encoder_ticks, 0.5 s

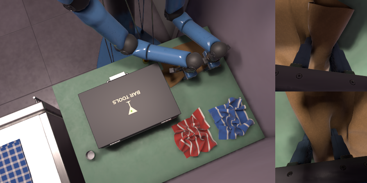R joints -50 25 79 2 -106 -41, 394 173 22, -4 0 -100, -100 -3 4, 40. L joints 16 -3 115 -1 -114 -106, 389 304 16, -3 0 -100, 100 0 -3, 38. Torso joints 632. Base. Camera 674 -210 1339, -21 8 -97, 37 93 0
1476,2337,2942,2071,845,1585,40,2225,2017,3360,2041,751,845,38,632,0,0,2048

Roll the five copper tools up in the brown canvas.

1476,2337,2942,2071,846,1587,36,2225,2017,3360,2042,752,850,35,632,0,0,2048
